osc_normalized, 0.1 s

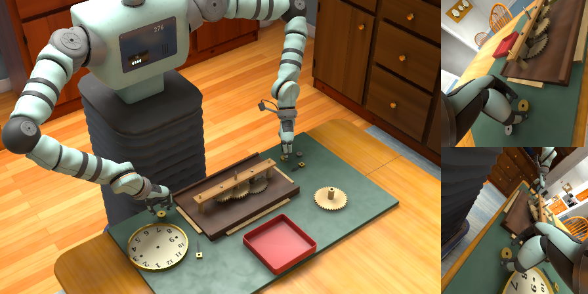R 349 -157 44, 0 0 -100, 18 98 0, 19, tips 13 17 104, 13 62 106, 5 36 62. L 376 293 46, 0 0 -100, -86 50 0, 19, tips 13 -18 104, 13 -61 105, 6 -36 62. Base. Camera 1453 -682 1264, -64 43 -63, 58 81 -3

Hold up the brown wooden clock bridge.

[-0.001, 0.000, 0.049, 0.000, 0.000, 0.000, 0.52, 0.000, 0.000, 0.000, 0.000, 0.000, 0.000, 0.000, 0.000, 0.000, -0.002, 0.003, 0.052, 0.000, 0.000, 0.000, 0.54, 0.000, 0.000, 0.000, 0.000, 0.000, 0.000, 0.000, 0.000, 0.000, 0.000, 0.000, 0.000]
